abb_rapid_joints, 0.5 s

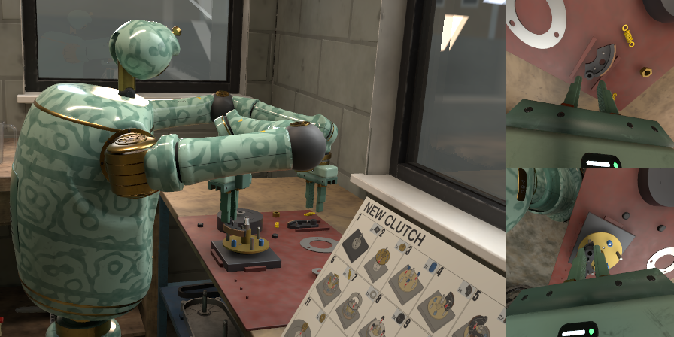R joints 111 19 -93 127 -114 103 -54, 336 -35 106, 0 0 -100, 78 62 0, 15. L joints 108 15 -106 60 132 -98 93, 628 125 68, 0 0 -100, -35 94 0, 29. Torso joints 257. Base. Camera -57 -1375 571, 31 92 -24, 95 -30 5
T_ROB_R: MoveAbsJ [111.0,19.4,-92.5,126.7,-114.4,102.9,-53.8], vmax, fine, tool0;
T_ROB_R: g_MoveTo 15.4;
T_ROB_L: MoveAbsJ [107.8,15.3,-105.5,59.6,132.4,-97.8,93.0], vmax, fine, tool0;
T_ROB_L: g_MoveTo 29.3;
Set_torso [256.8];
Set_base [0.0,0.0,0.0];

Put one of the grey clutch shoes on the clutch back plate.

T_ROB_R: MoveAbsJ [110.1,19.1,-93.6,126.6,-115.4,102.0,-54.2], vmax, fine, tool0;
T_ROB_R: g_MoveTo 7.4;
Set_base [0.2,0.2,0.0];
